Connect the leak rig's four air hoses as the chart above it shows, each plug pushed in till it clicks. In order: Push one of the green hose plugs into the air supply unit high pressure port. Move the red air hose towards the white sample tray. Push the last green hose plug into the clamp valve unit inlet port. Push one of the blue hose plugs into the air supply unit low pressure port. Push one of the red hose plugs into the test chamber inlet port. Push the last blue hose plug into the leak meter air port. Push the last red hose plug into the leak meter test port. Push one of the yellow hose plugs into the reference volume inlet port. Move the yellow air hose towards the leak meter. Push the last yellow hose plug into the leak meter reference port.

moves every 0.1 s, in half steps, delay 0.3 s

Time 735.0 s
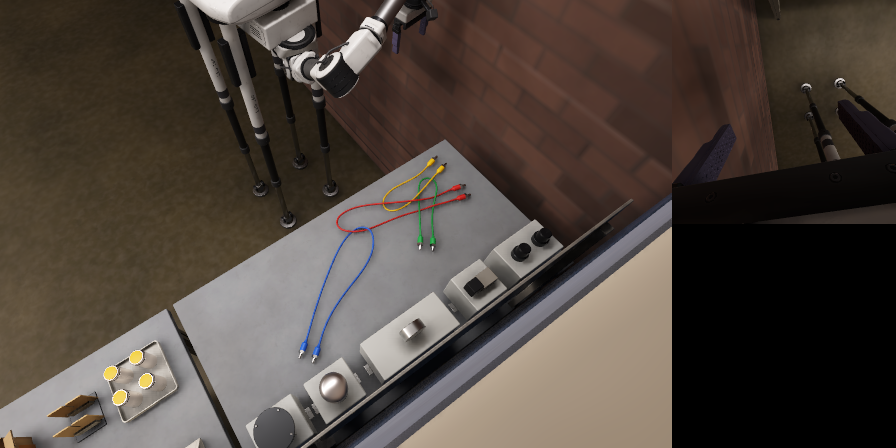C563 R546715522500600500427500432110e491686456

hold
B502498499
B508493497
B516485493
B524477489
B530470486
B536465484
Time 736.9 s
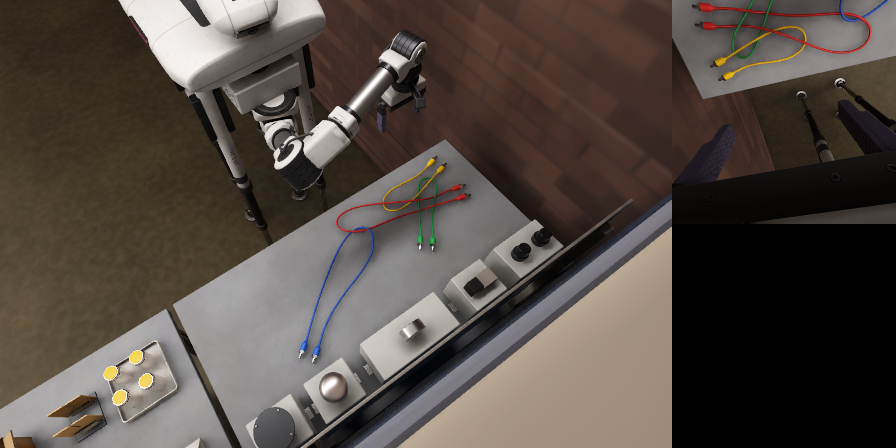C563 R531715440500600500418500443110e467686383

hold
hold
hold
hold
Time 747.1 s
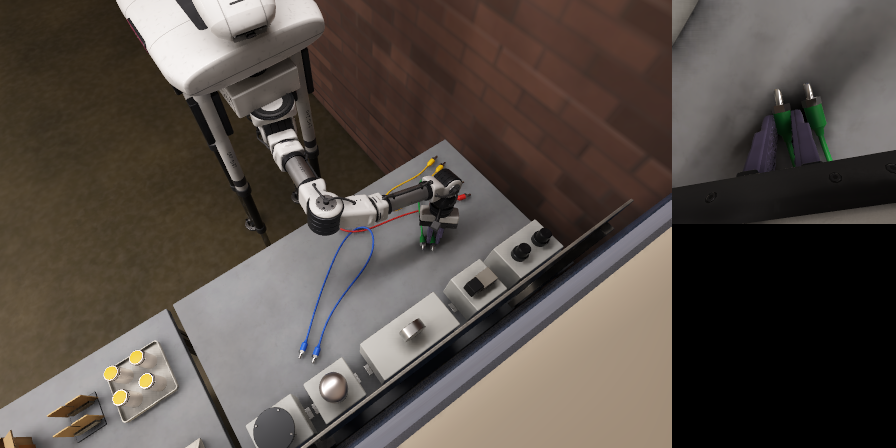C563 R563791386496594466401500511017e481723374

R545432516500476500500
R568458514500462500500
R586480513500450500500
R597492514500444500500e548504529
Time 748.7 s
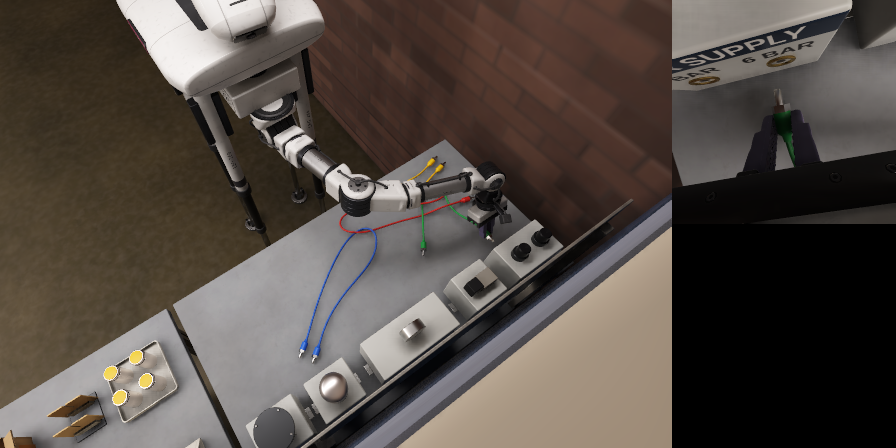C563 R602783387519594472417500444017e502725388

hold
hold
hold
hold
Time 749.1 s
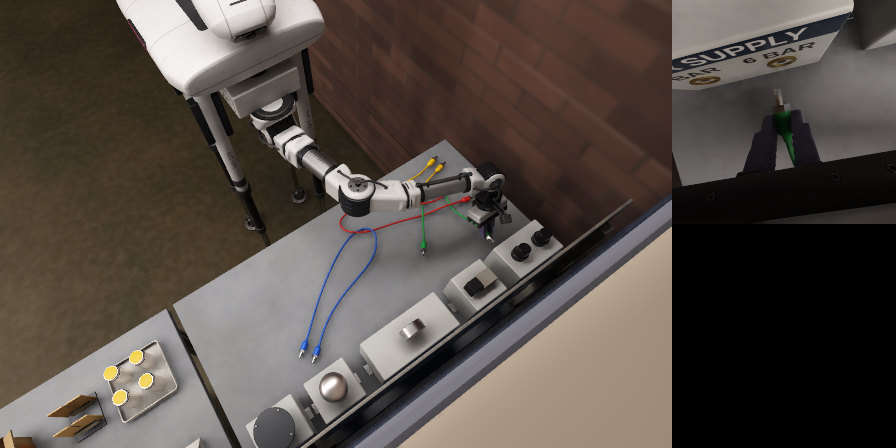C563 R602783387519594472418500443017e502725388

hold
hold
hold
hold
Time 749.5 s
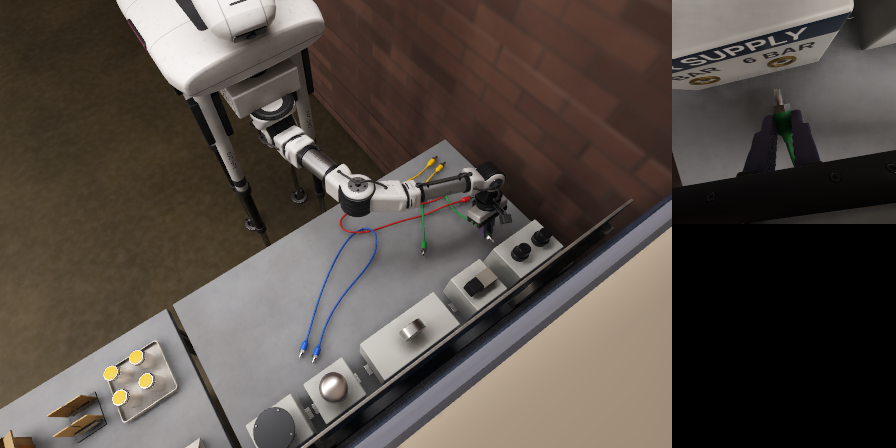C563 R602783387519594472418500443017e502725388

R500500491
R500500480
R502498472
R504498473e500498500
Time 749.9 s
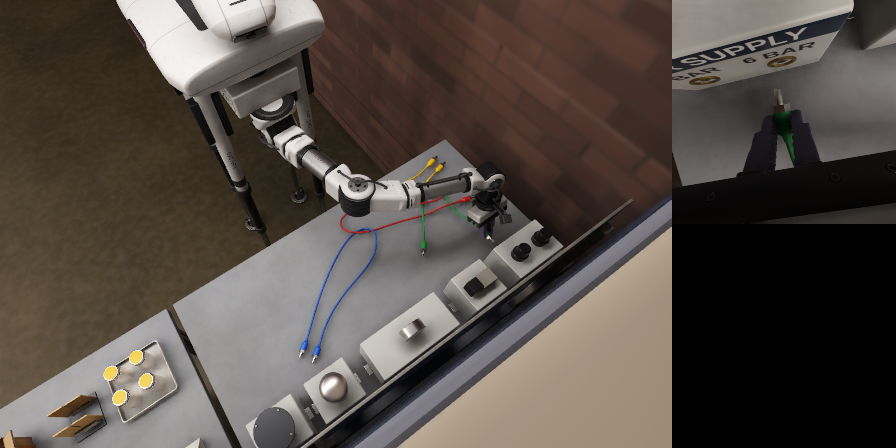C563 R602783387519594472418500443017e502725388

R507500475e503496503
R509500480
R512500483
R510500487
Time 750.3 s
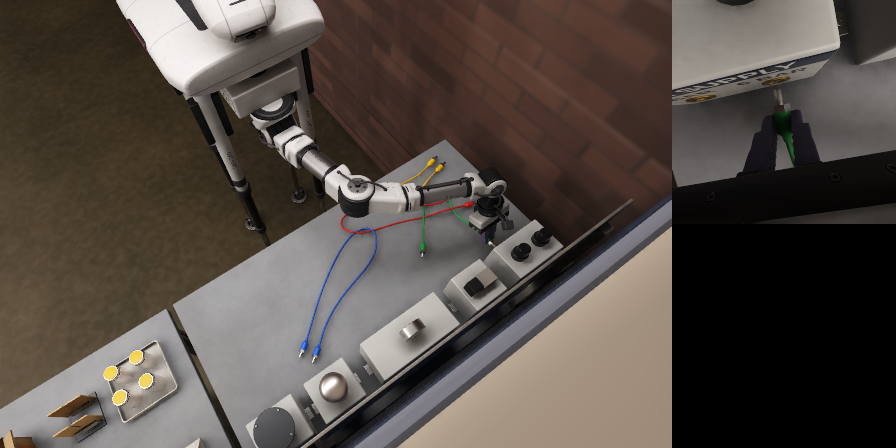C563 R603783381519594472418500443017e502725388

R507500490
hold
hold
hold
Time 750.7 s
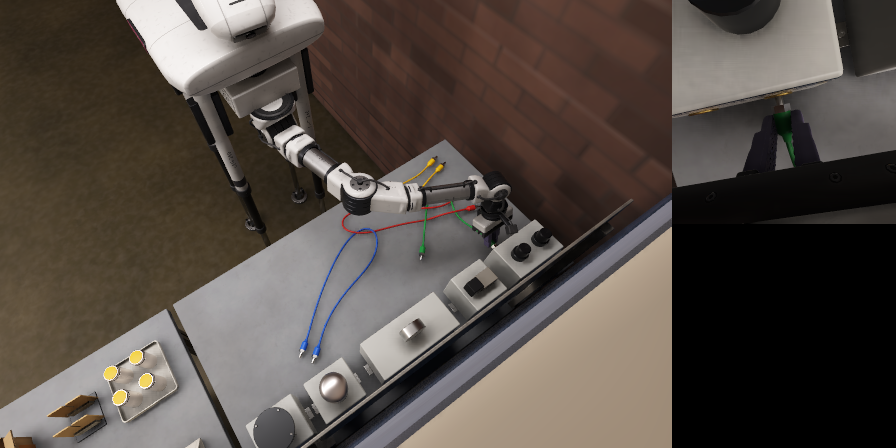C563 R605783379518594472417500444017e504725389

hold
hold
hold
R504500491
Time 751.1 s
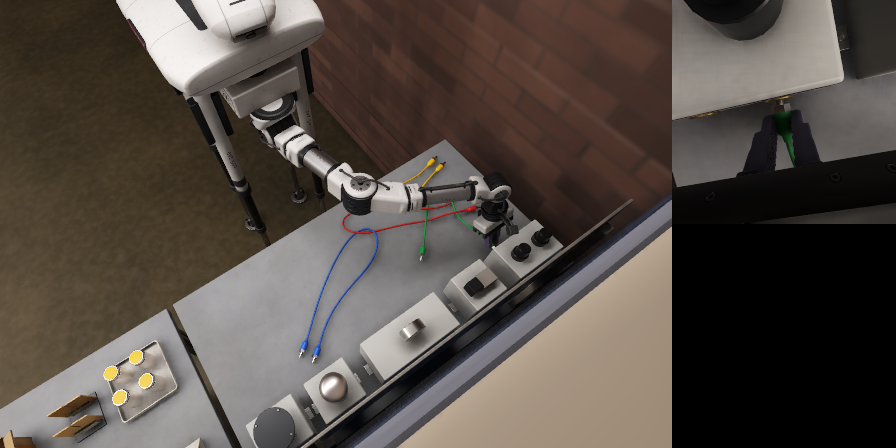C563 R605783378519594472417500443017e504725389

R508500486
R513502482
R514502478
hold
